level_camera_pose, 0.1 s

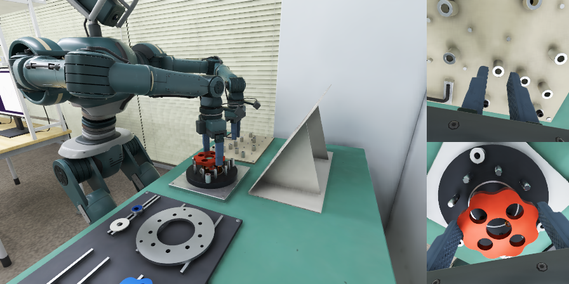R -12 286 648, -1 100 -1, 38 -1 -92, 92. L 84 315 910, 0 100 0, -47 0 -89, 25. Base. Camera 363, -1 35 94, 100 3 0
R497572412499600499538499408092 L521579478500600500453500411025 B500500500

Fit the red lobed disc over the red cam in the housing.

R498573413500600499538499408082
